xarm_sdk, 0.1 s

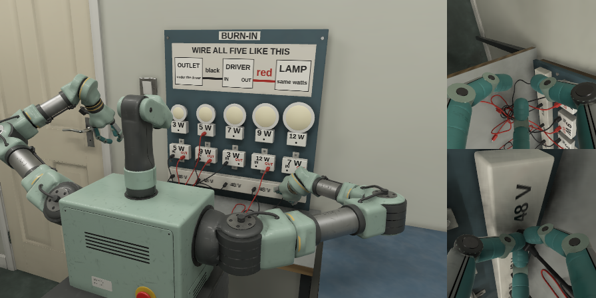R 642 -221 83, 78 31 -55, -63 39 -68, 3, tips 0 -4 141, 11 5 144, -12 5 144. L 468 421 276, 55 0 -83, 77 37 51, 24, tips 0 20 146, 17 -10 147, -17 -10 147. Base. Camera -504 -367 583, 91 32 -28, 34 -94 2
right.set_servo_cartesian([642.3, -220.7, 82.8, -129.0, 29.6, -90.1])
right.set_gripper_position(18)
right.move_thumb(0.0, -3.9, 140.5)
right.move_index(10.9, 5.0, 144.2)
right.move_middle(-11.6, 5.1, 144.0)
left.set_servo_cartesian([467.9, 421.4, 275.6, 148.5, 12.0, 108.5])
left.set_gripper_position(144)
left.move_thumb(0.0, 20.1, 146.4)
left.move_index(17.2, -10.0, 147.0)
left.move_middle(-17.3, -10.3, 146.9)
base.move(0.0, 0.0, 0.0)

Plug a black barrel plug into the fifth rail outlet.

right.set_servo_cartesian([643.5, -221.4, 82.2, -129.1, 29.6, -90.2])
right.set_gripper_position(0)
right.move_thumb(0.0, -3.8, 141.5)
right.move_index(9.9, 5.0, 144.2)
right.move_middle(-10.6, 5.1, 144.0)
left.set_servo_cartesian([469.0, 421.5, 275.0, 148.6, 12.0, 108.5])
left.set_gripper_position(142)
left.move_index(17.1, -10.0, 147.2)
left.move_middle(-17.3, -10.3, 147.1)
base.move(0.2, 0.0, 0.0)
